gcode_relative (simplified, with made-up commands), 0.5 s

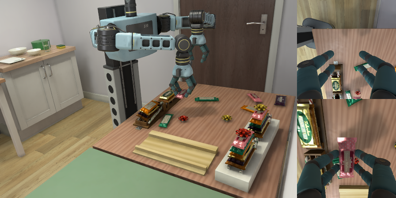R 531 -138 103, -1 -1 -100, 96 27 -1, 30, tips 18 -22 130, 19 24 131, -19 24 131, -19 -23 131. L 403 141 170, 0 0 -100, 97 24 0, 53, tips 19 34 131, 19 -35 131, -19 -35 131, -19 34 131. Base. Camera 1193 -928 544, -69 60 -41, 68 72 -8

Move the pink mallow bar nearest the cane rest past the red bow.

T1 G91 G1 X4.3 Y7.0 Z-2.4 A0.0 B0.0 C0.0 S15.7
T2 G91 G1 X-0.3 Y0.1 Z0.1 A0.0 B0.0 C0.0 S53.2
